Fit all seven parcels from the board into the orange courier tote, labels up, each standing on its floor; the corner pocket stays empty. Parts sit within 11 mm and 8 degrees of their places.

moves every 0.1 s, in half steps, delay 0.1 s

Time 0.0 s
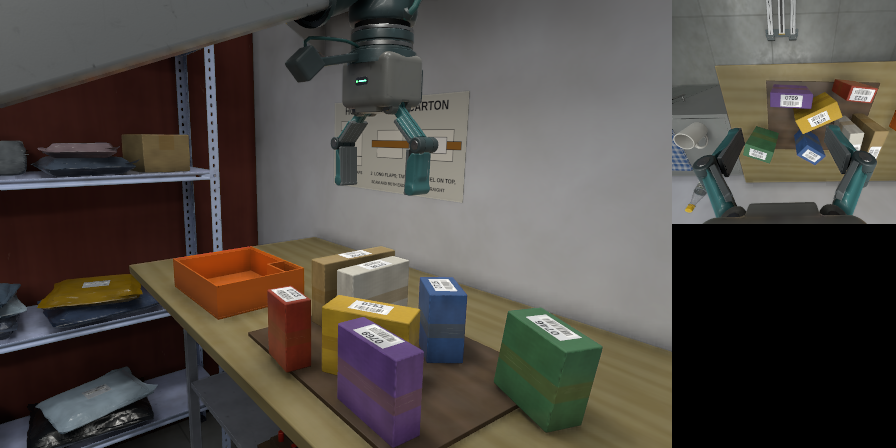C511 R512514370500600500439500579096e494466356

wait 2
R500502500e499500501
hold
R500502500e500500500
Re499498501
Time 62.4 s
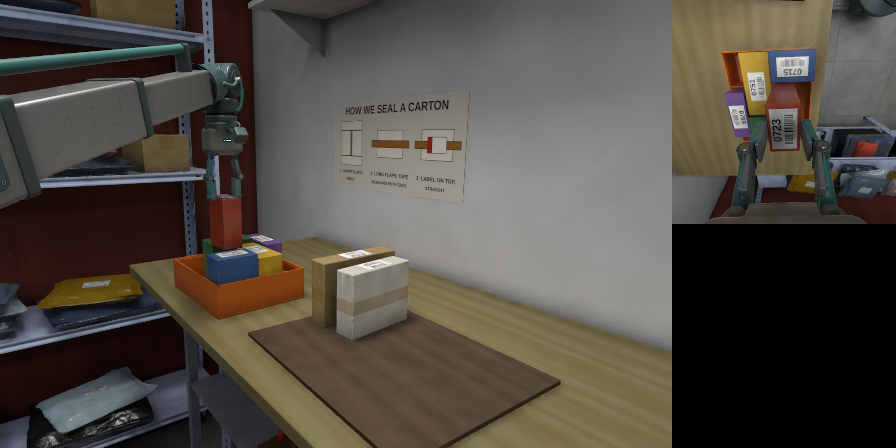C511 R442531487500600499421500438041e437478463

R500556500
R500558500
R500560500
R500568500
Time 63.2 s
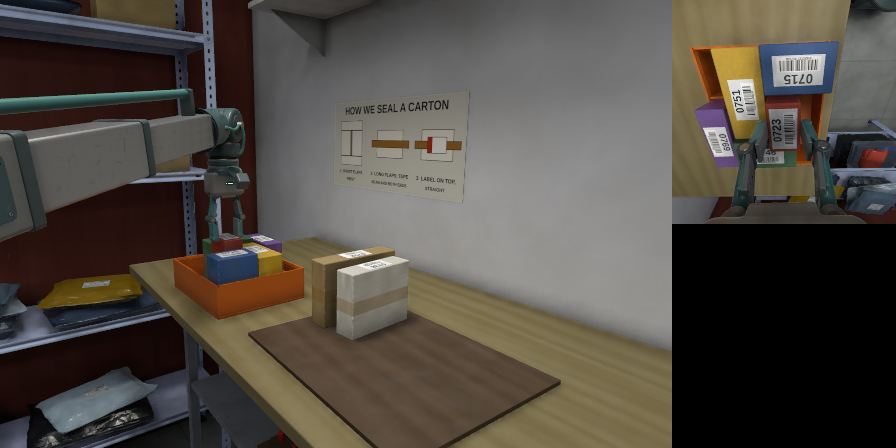C511 R442553487500600499421500438041e437498463

R503526500
hold
R500504500
hold
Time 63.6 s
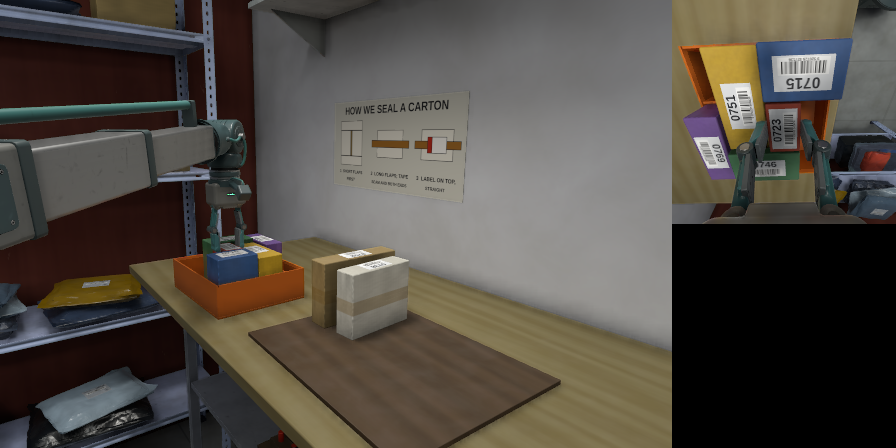C511 R443557487500600499421500438041e438503463

hold
hold
R500500500500500500510
hold
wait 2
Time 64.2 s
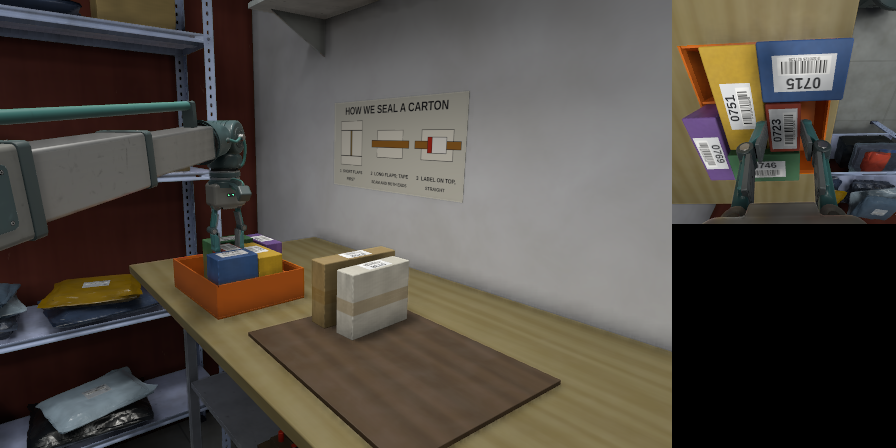C511 R443558487500600500421500438041e438503463

hold
hold
R500496500
R500480500
R501458499500500500497
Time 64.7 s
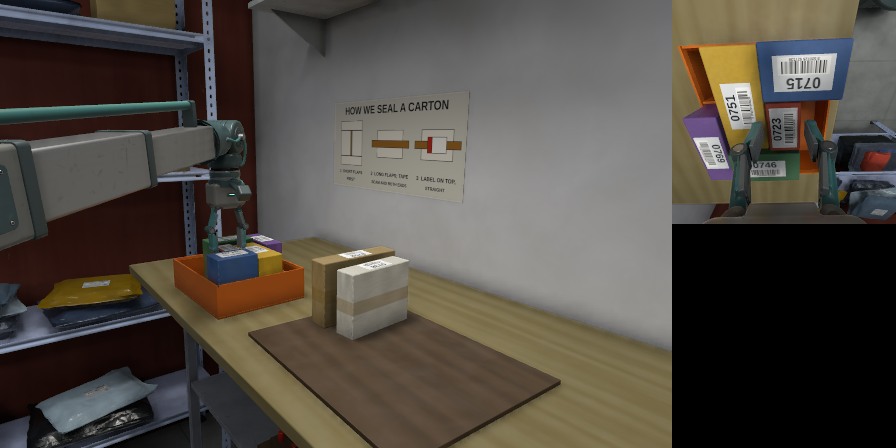C511 R443557487500600500421500438052e438503463

R509426495500504500500
R520406486500512500500
R543422476500524500500
R563452465500536500500
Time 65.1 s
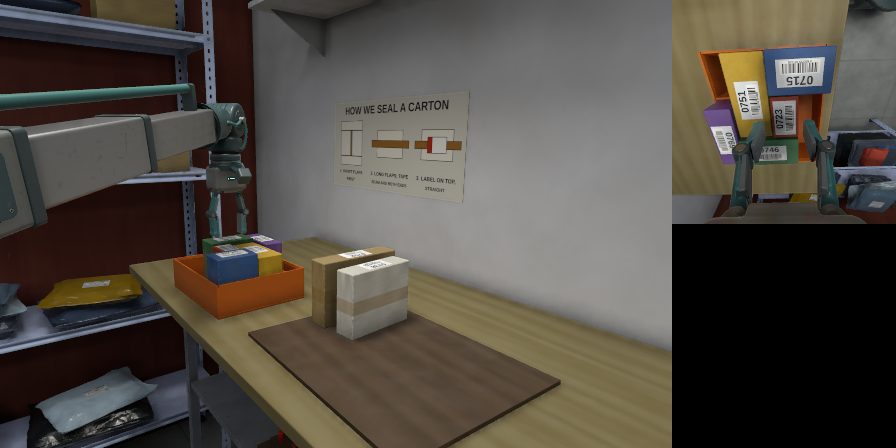C511 R444547486500600500420500440049e439493462

R578482457500544500500
R581494454500548500500
R582500453500548500500
R581500454501548499500
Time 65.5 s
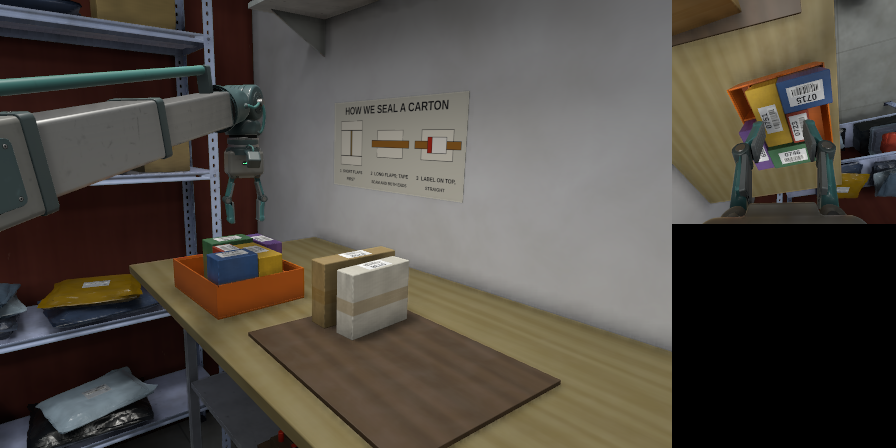C511 R456541480500600500408500461049e449488456

R583500454501546499500
R583500454500546500500
R582500456500546500500
R582502456500548500500
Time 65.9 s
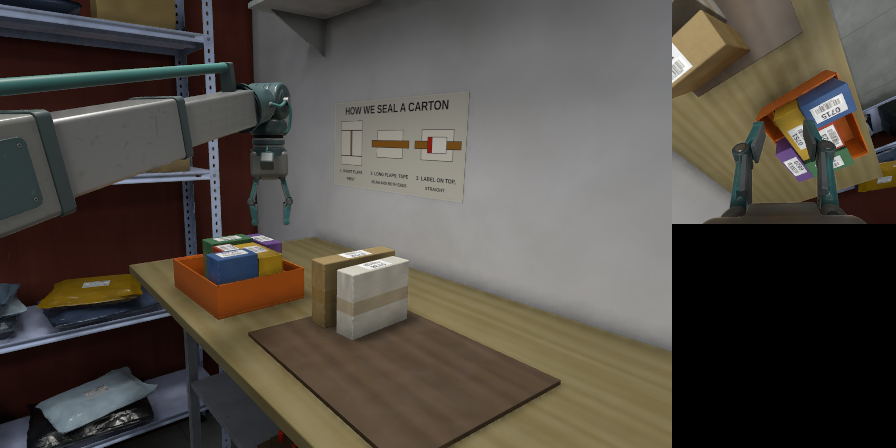C511 R470541472500600500401500489049e462488448

R581500454500548500500
R581500454500548500500
R581500454500546500500
R582500456500546500500
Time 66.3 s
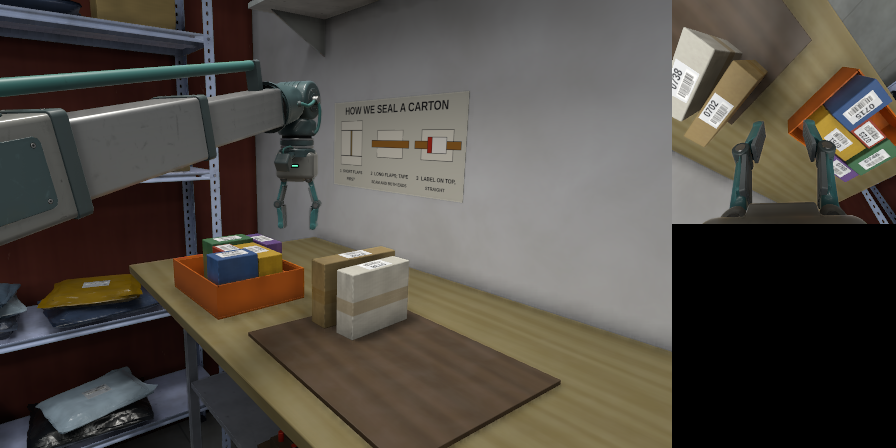C511 R485541464500600500402500518049e474488441

R582500456500546500500
R583500454499548499500
R582500453499548499500
R581500454500548500500
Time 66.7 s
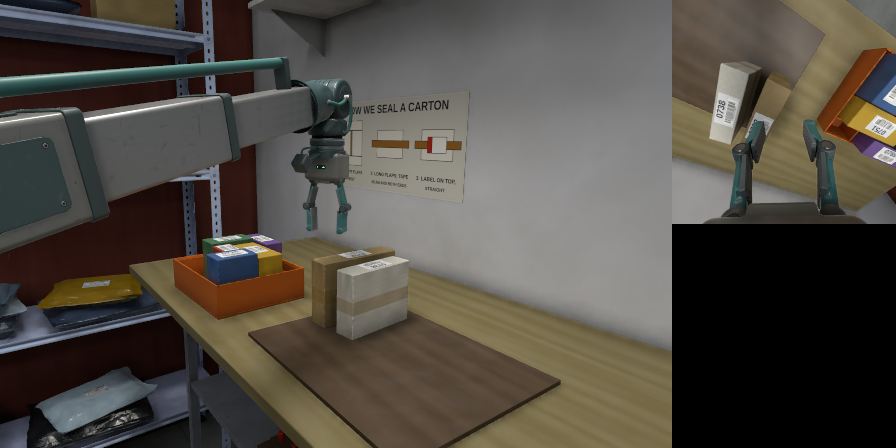C511 R499541456500600500411500545049e487488434

R579502456500546500500
R575508460500542500500
R559522466500534500500
R542536477500524500500
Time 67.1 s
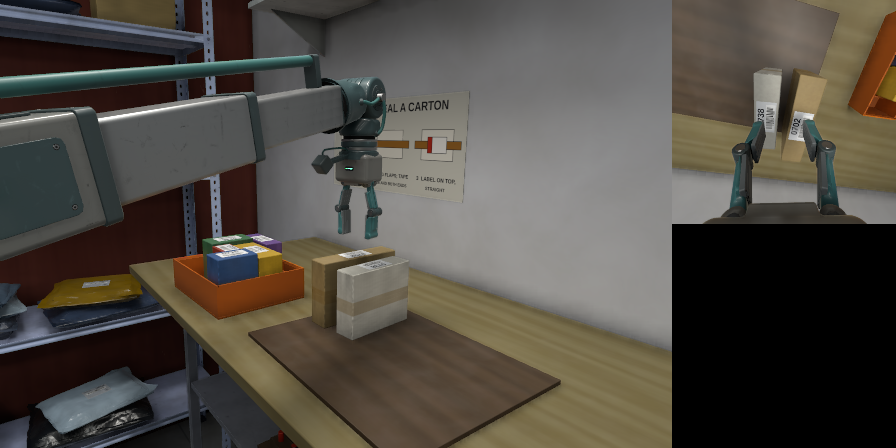C511 R511541449500600500424500565049e499489428

R522544488
R510544496
R501530499
hold
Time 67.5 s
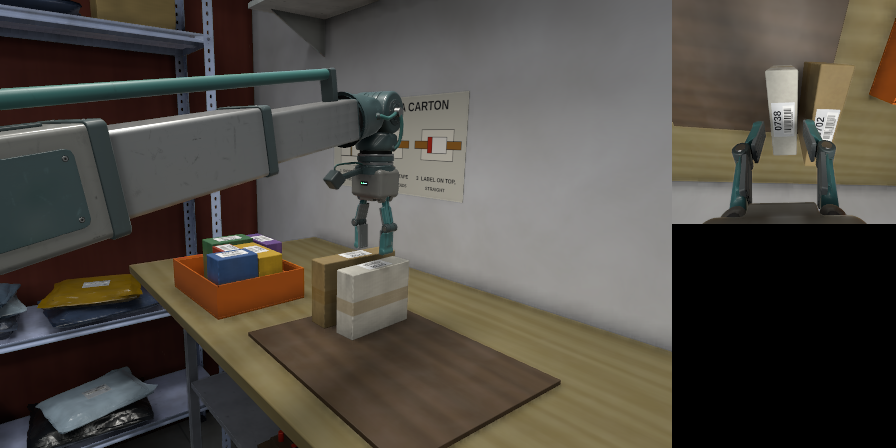C511 R518548445500600500434500575049e504494425

hold
R500500500
hold
R500502500
R500510500500502500500
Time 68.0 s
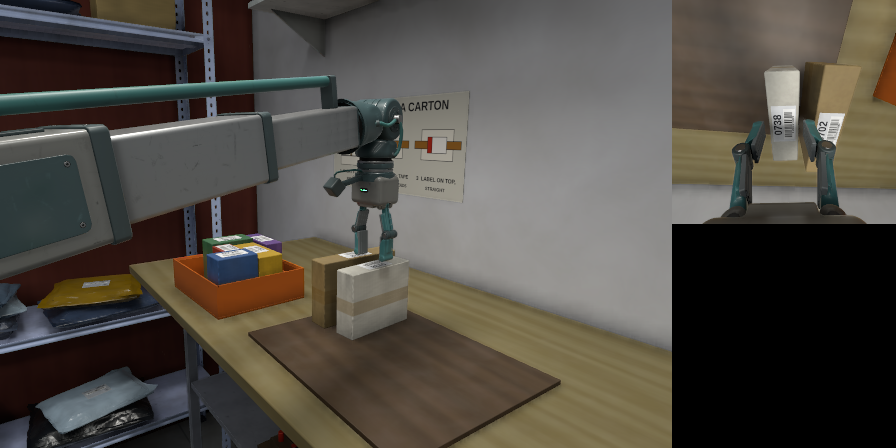C511 R518550445500600500434500575049e504496425

R501520501
R501528501
R501528501
R500520500
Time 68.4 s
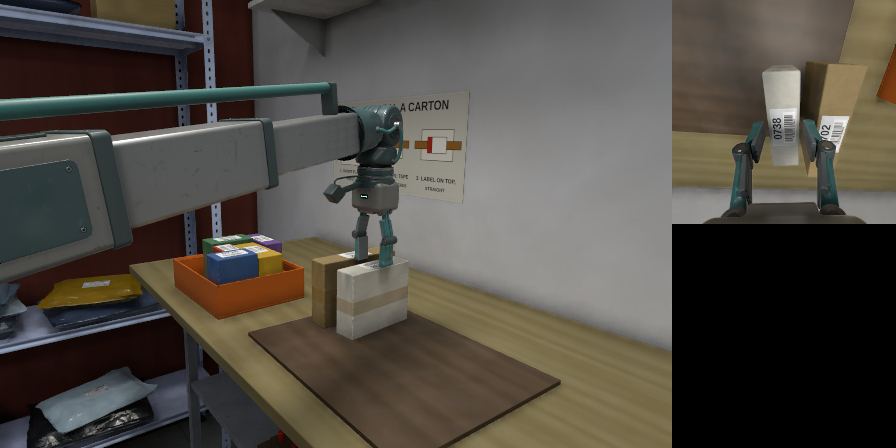C511 R518553445500600500435500576049e504498425

hold
hold
R500500500500500500489
hold
hold
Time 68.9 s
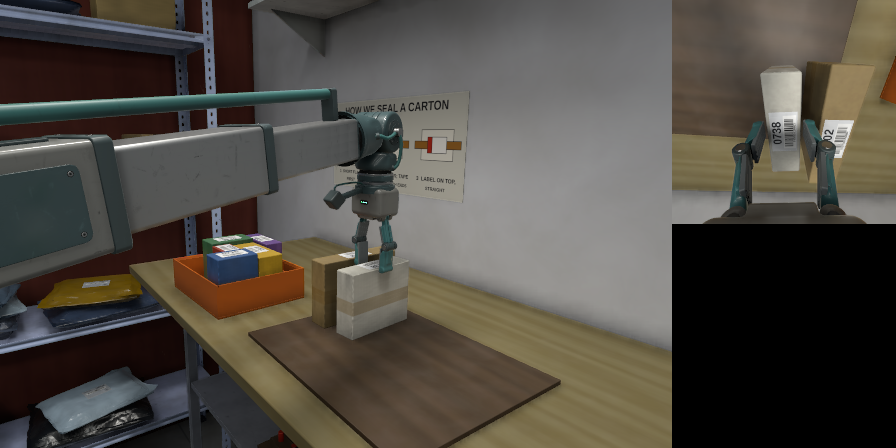C511 R518555445500600500435500576049e504501425

hold
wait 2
R500496500
R500482500
R500460500
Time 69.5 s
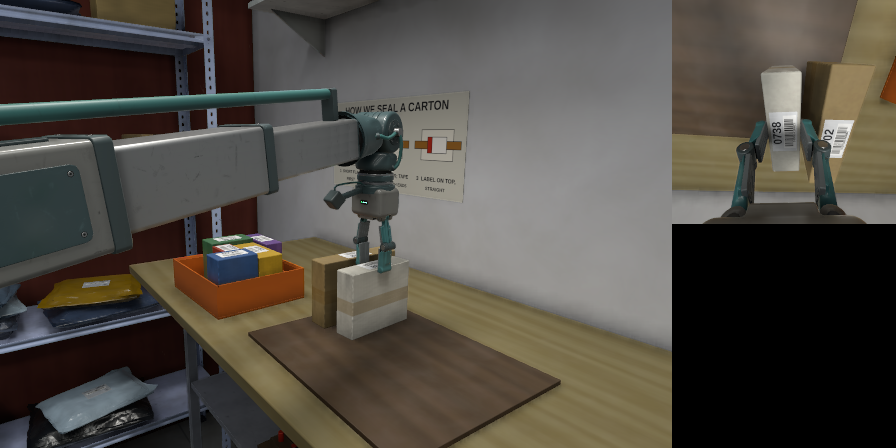C511 R518555445500600500435500576041e504501425

R500422500
R499388499
R500368500
R499362499
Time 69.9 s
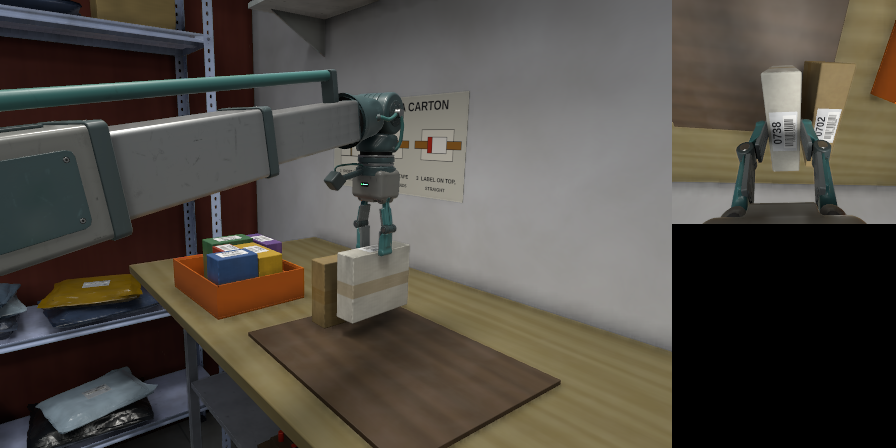C511 R518544445500600500435500576041e504491425

R500364500
R496366501
R483378514
R462398530
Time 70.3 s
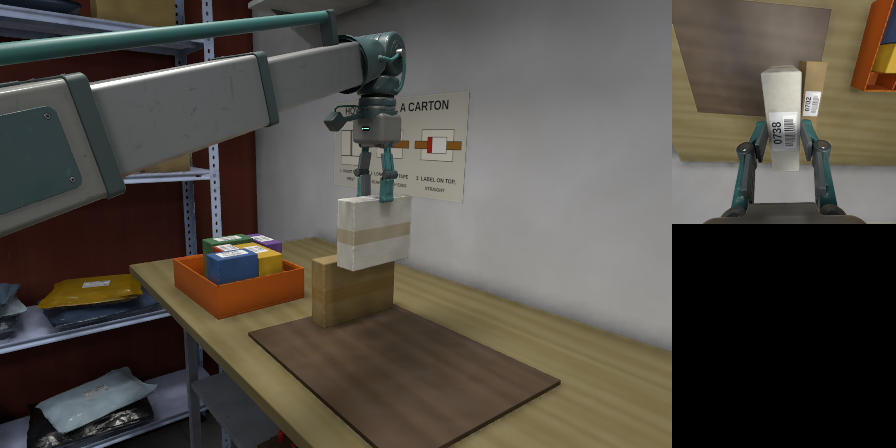C511 R518521445500600500435500576041e504471426

R436436555
R414474572500502500500
R403496583
R397504586500502500500
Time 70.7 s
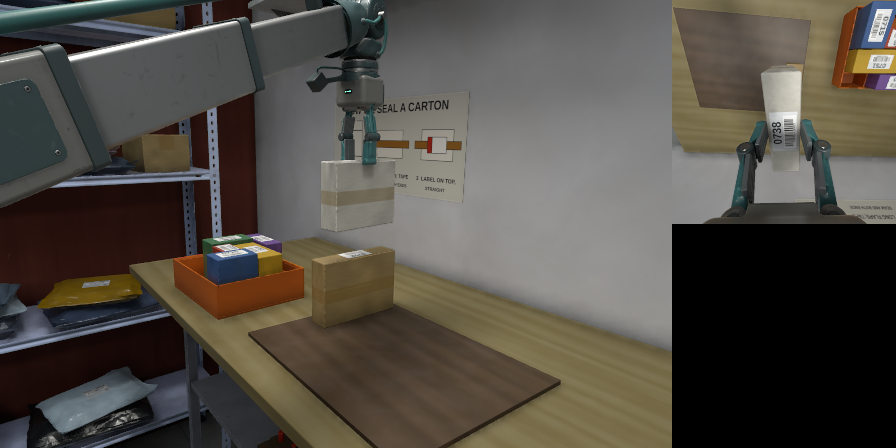C511 R509508453500600500435500576041e496459433

R398506585
R397506586
R400506586500502500500
R398504587
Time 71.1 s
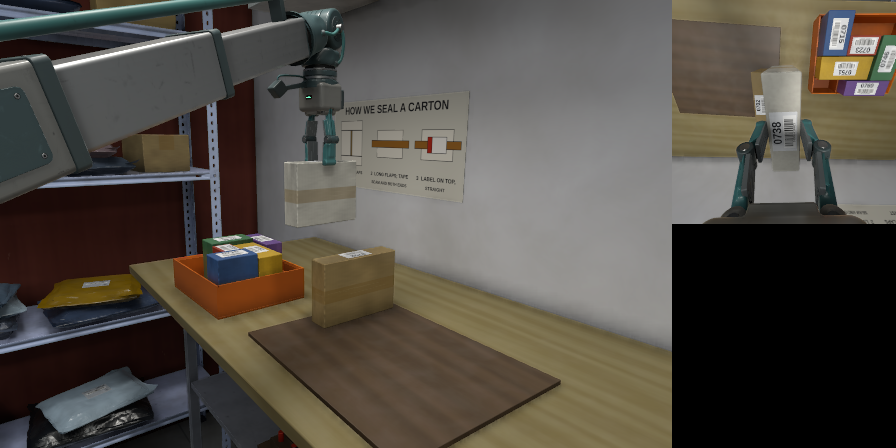C511 R491510468500600500436500577041e481461447

R400504586
R398504585
R398506585501502501500
R398504585
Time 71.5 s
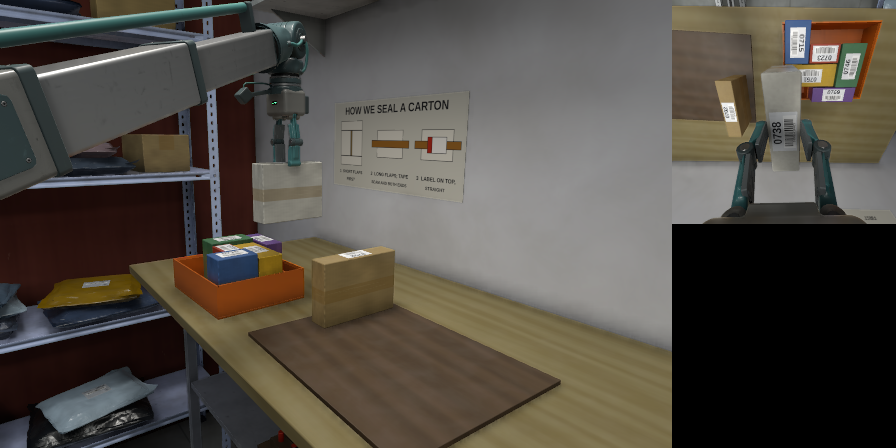C511 R474511484500600500436501577041e466462461

R397504586
R397504586500502500500
R397504586
R400504586501502499500
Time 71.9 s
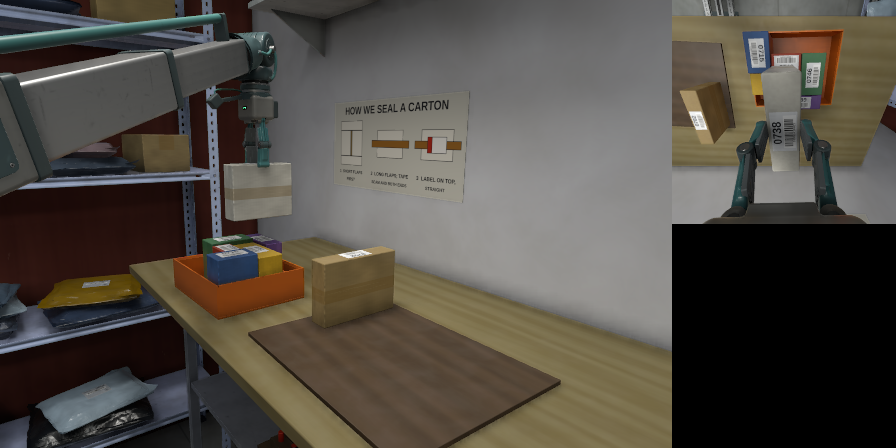C511 R456513499500600500437500578041e450463475

R403506583
R410510577500502500500
R430522557
R455532537
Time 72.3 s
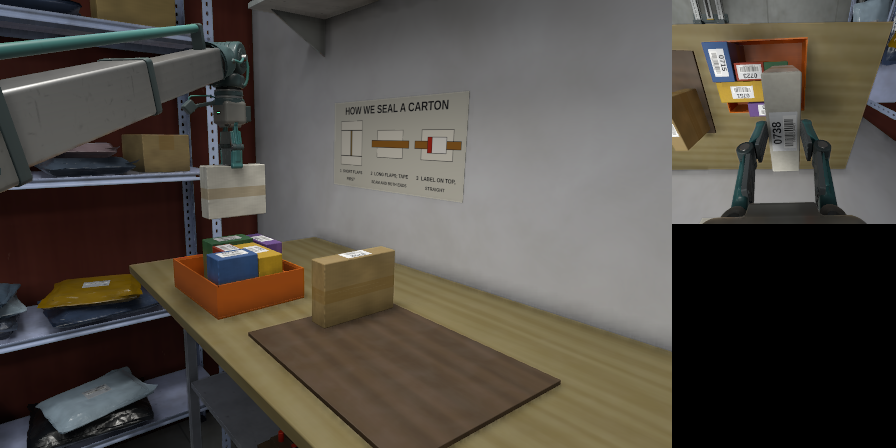C511 R439515513501600500438500579041e435464490

R480540516
R493538504
R497524500
hold
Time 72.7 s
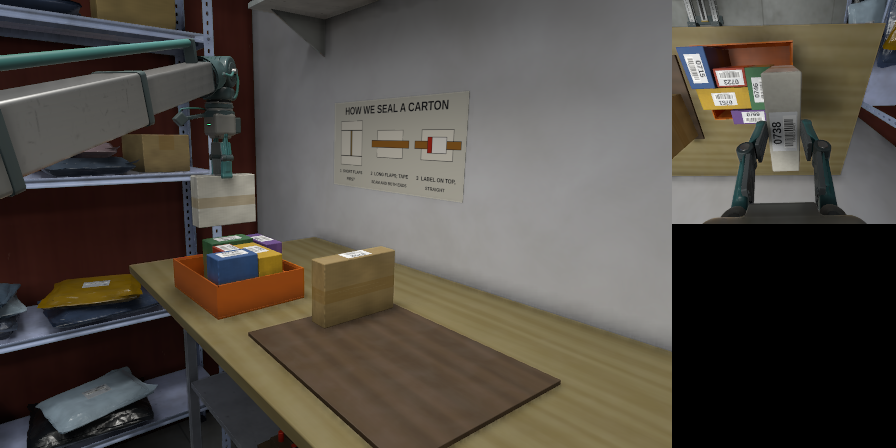C511 R433522518500600500438500579041e430470494

hold
hold
hold
R501508499
R500520497503500500500
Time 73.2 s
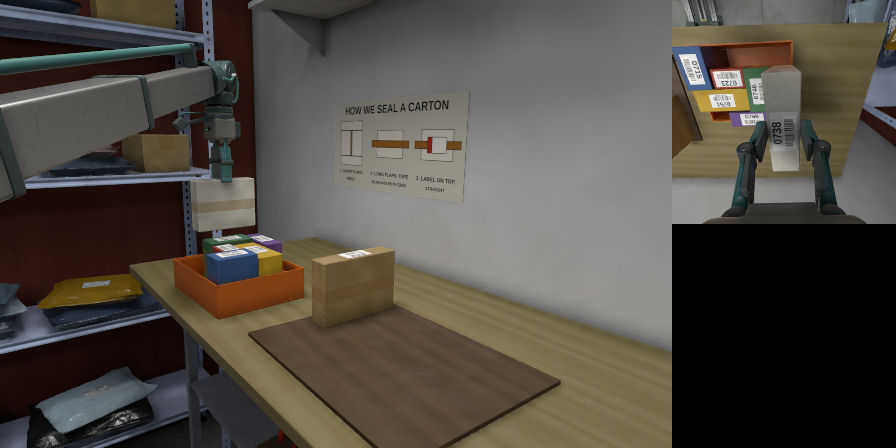C511 R433524518500600500438500579041e430472494

R500536497
R500546497
R502552496
R503554497
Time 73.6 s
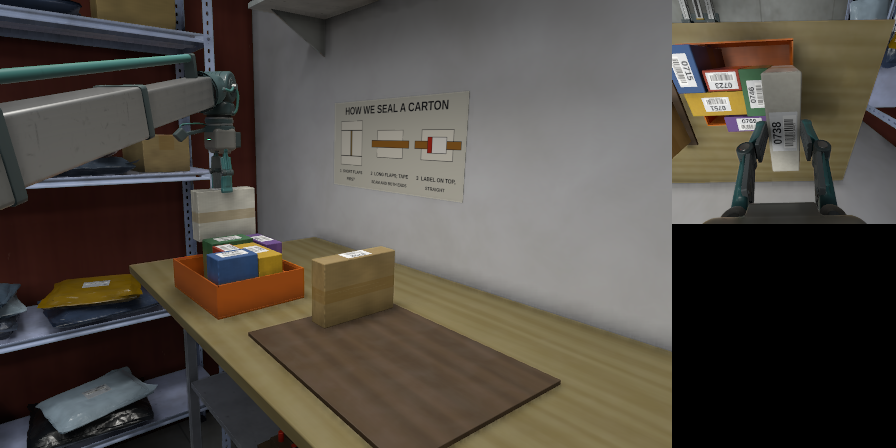C511 R433531518500600501438499579041e430477493

R503556497
R500558497
R499562499
R500568500
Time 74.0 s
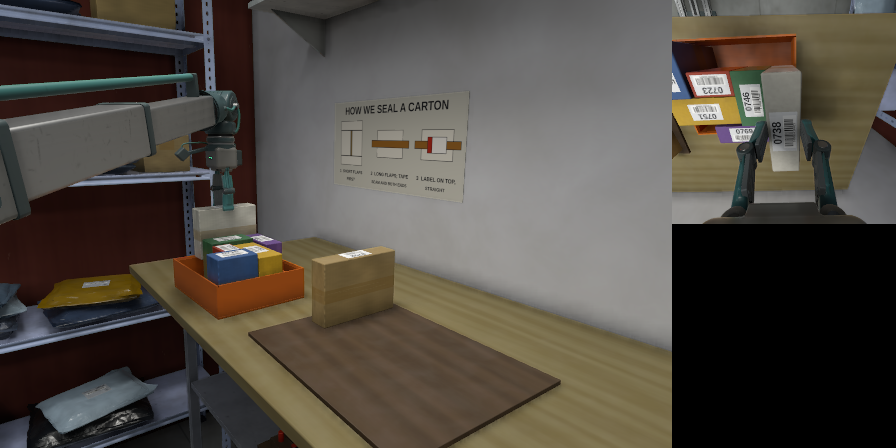C511 R433541518500600501438499579041e430487493

R501562501
R504550502
R503534500
R503522500
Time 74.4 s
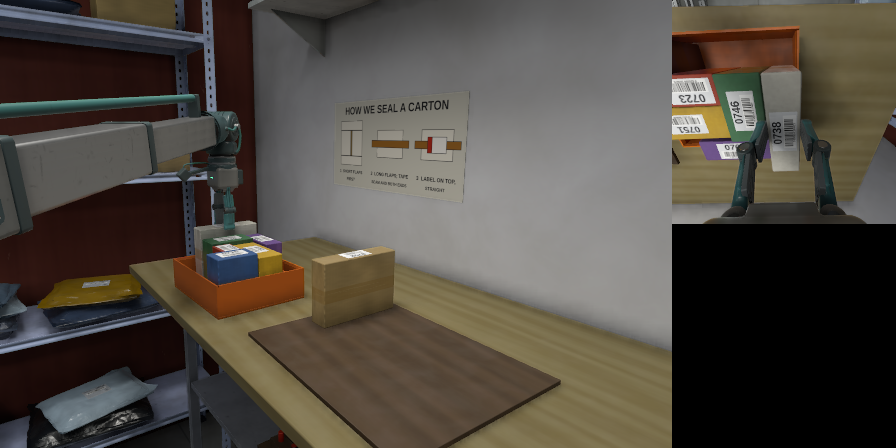C511 R434553518500600501438500579041e430497493

R500510500
hold
hold
hold
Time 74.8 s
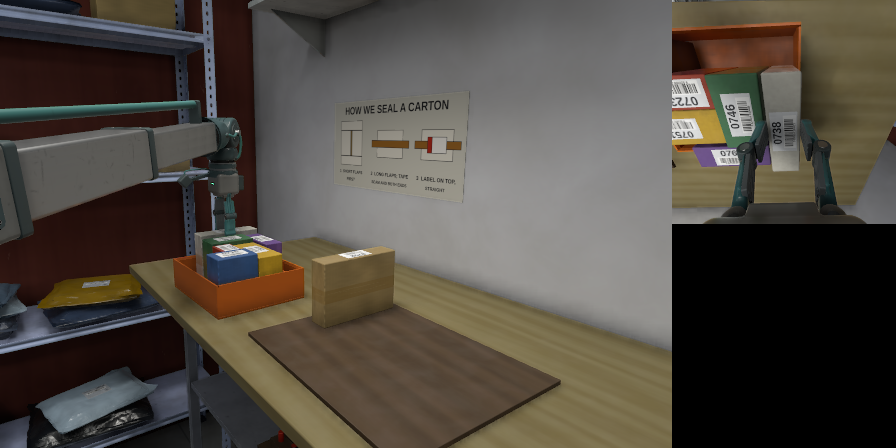C511 R434555518500600501438499579041e430500493

hold
hold
R500498500500500500510
hold
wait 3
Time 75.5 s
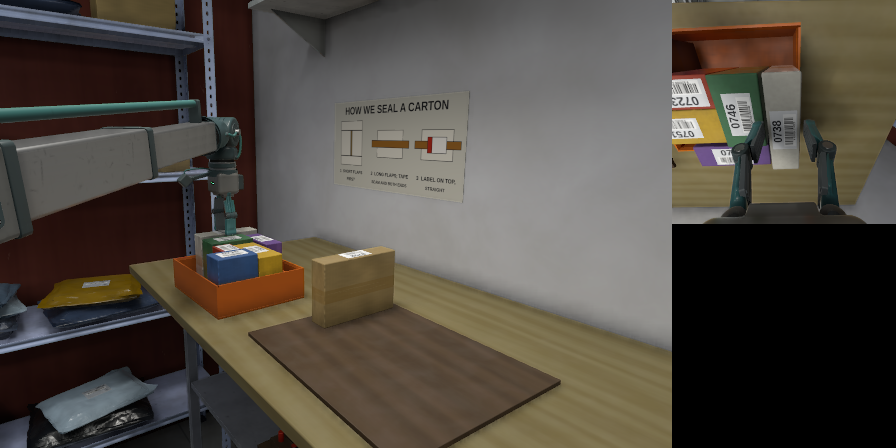C511 R434555518500600501438499579052e430500493

hold
R500492500500500500509
R500476500
R506448495
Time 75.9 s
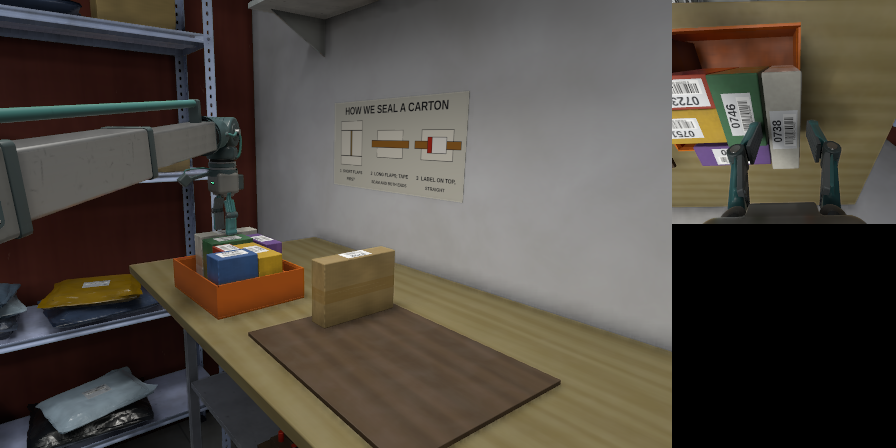C511 R434554518500600501438499579060e430500493

R514418489
R536414471
R565440450
R591470431
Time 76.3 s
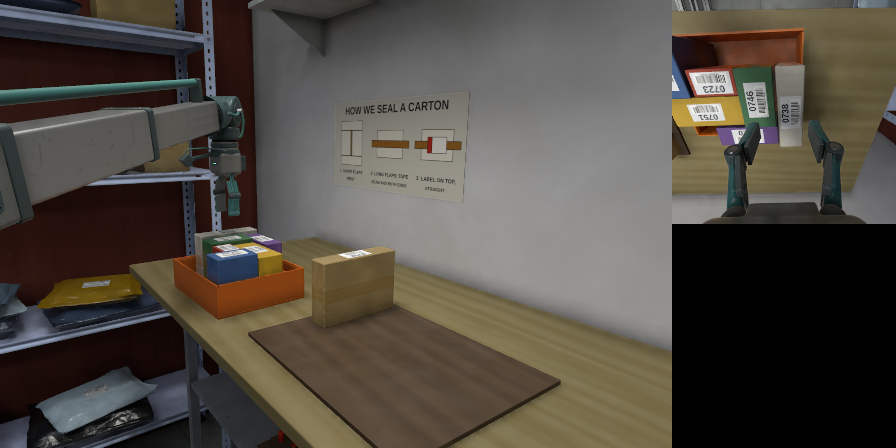C511 R437542515500600501438499579061e432490491

R604492421
R606498420
R606500420
R606500420499502499500
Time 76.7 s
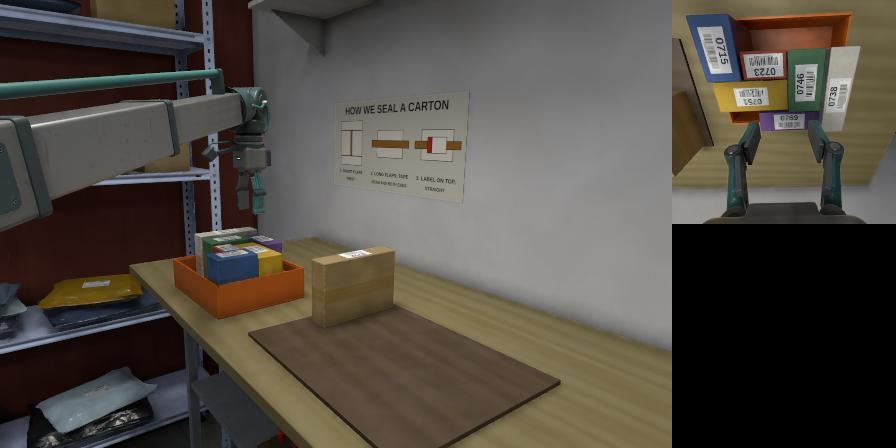C511 R455540502500600501438499579061e447487479

R606500420
R606500420
R604500418
R604500418
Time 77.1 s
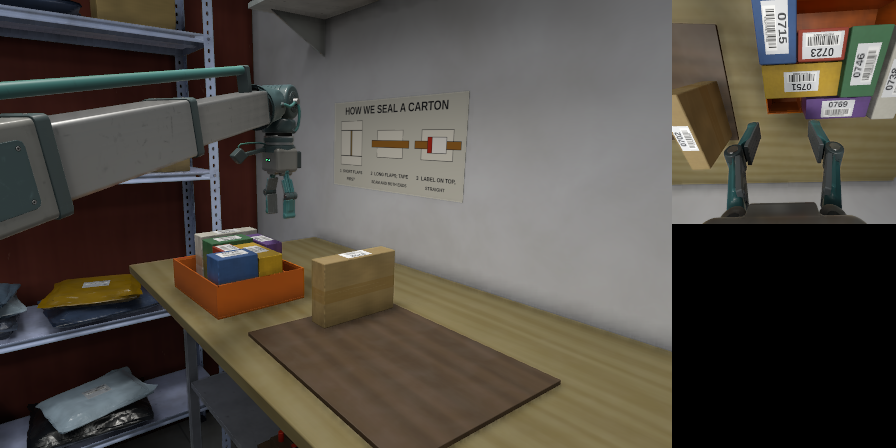C511 R474540488500600501439500579061e463487466

R606500420
R606500420
R606500420500502500500
R603500420
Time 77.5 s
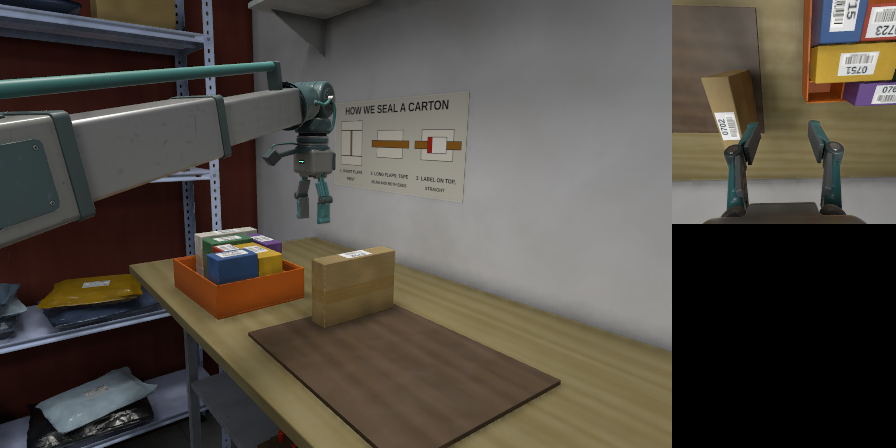C511 R492539474500600501439500579061e479487453

R599504424
R581514437
R556532458
R530542477
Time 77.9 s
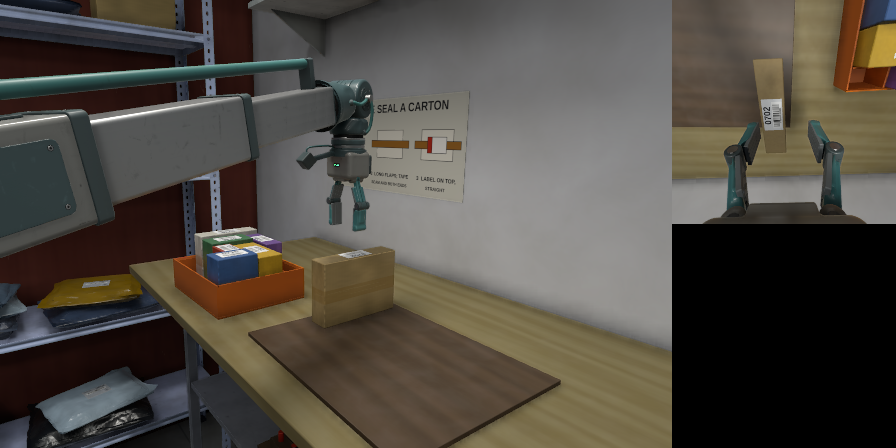C511 R508541461500600501440499580061e494488441

R513546490499500499500
R506536497
hold
R500508500
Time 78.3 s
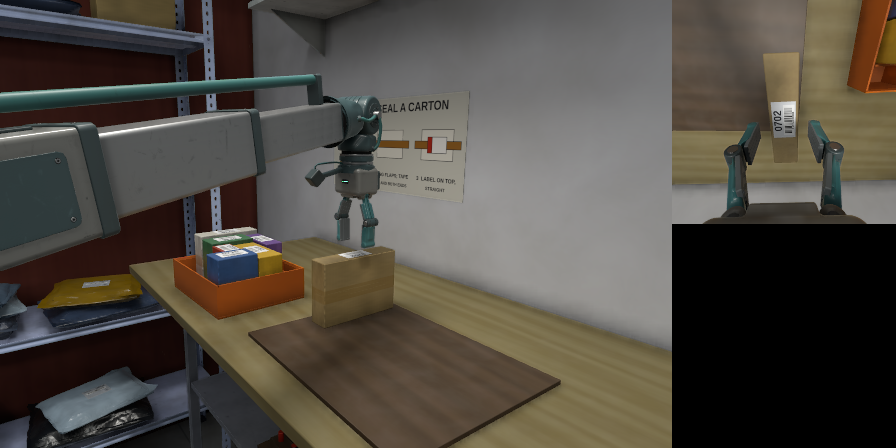C511 R511548459500600500440500580061e498494438

hold
hold
R500512500
R500524500
R500532500
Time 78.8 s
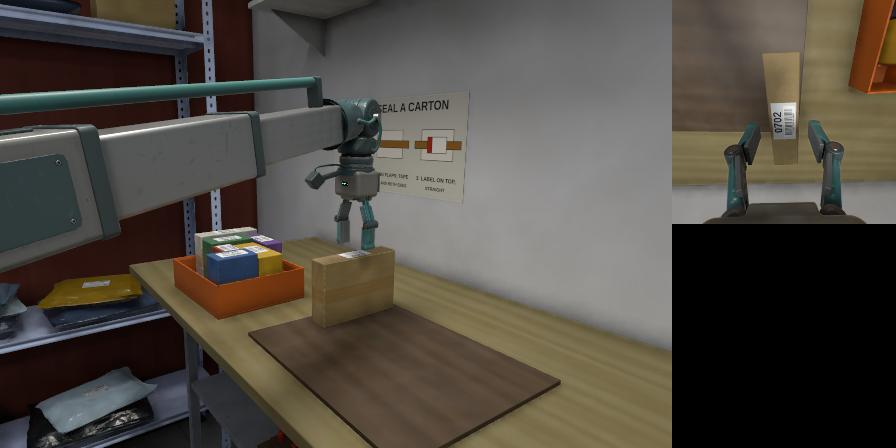C511 R511549459500600500440500580061e498495438

R499530501
R500520500
R500510500
hold
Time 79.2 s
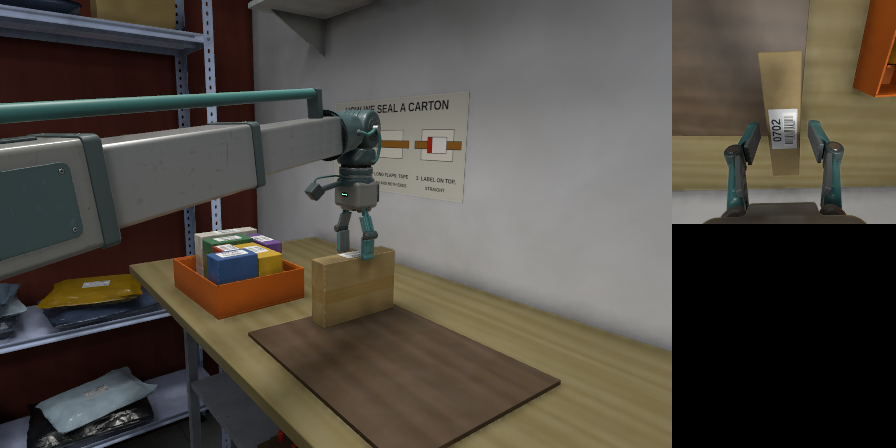C511 R511554459500600500440500580061e497500438

R500500500500500500477
hold
hold
hold
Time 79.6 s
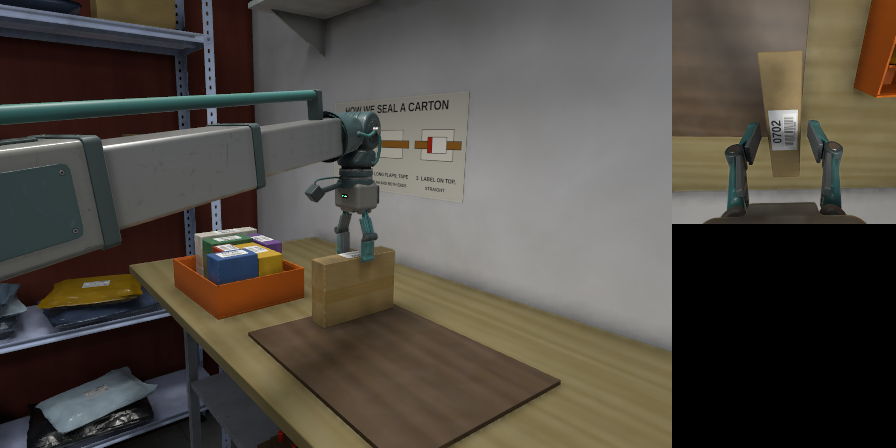C511 R511554459500600500440500580055e498500438

hold
hold
R500496500
R500480500
R500456500
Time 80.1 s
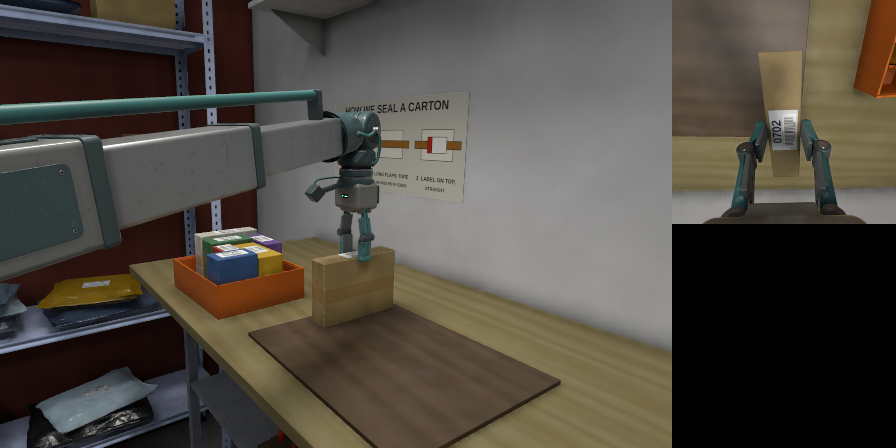C511 R511554459500600500440500580041e498500438

R500416500
R497380500500502500500
R487362504500506500500
R473362509500514500500
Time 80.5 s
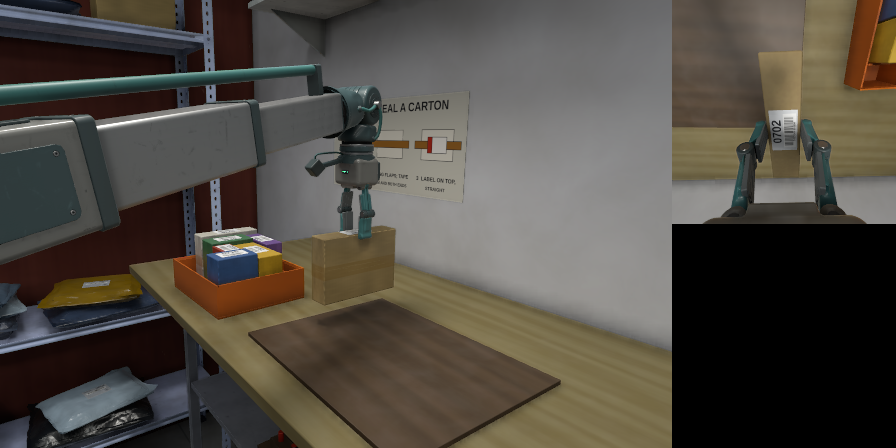C511 R511540460500600500440500580041e498490438

R450378517500526500500
R428398526500536500500
R414422531500544500500
R409442531500546500500
